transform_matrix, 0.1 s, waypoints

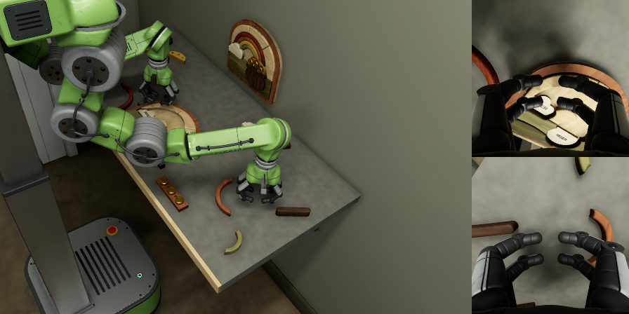R 408 -416 40, 0 0 -100, -78 62 0, 21, tips 18 -18 131, 18 18 131, -18 18 130, -18 -18 131. L 382 101 39, 0 0 -100, 63 -77 0, 20, tips 18 18 131, 18 -18 131, -18 -18 130, -18 18 131. Base. Camera -167 -924 984, 47 51 -72, 80 -59 10
right matrix: -0.623 -0.782 -0.004 0.408 -0.782 0.623 0.002 -0.416 0.001 0.005 -1.000 0.040; gripper: 0.021; thumb: 0.018 -0.018 0.131; index: 0.018 0.018 0.131; middle: -0.018 0.018 0.130; ring: -0.018 -0.018 0.131
left matrix: 0.774 0.633 -0.004 0.382 0.633 -0.774 -0.002 0.101 -0.005 -0.001 -1.000 0.039; gripper: 0.020; thumb: 0.018 0.018 0.131; index: 0.018 -0.018 0.131; middle: -0.018 -0.018 0.130; ring: -0.018 0.018 0.131
base: 0.000 0.000 0.000

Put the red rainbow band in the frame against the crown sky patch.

right matrix: -0.628 -0.778 -0.001 0.408 -0.778 0.628 -0.002 -0.417 0.003 0.000 -1.000 0.040; thumb: 0.018 -0.018 0.130; index: 0.018 0.019 0.131; middle: -0.018 0.019 0.130
left matrix: 0.773 0.635 -0.006 0.382 0.634 -0.773 -0.007 0.101 -0.009 0.002 -1.000 0.040; middle: -0.018 -0.019 0.131
base: -0.001 0.002 0.000
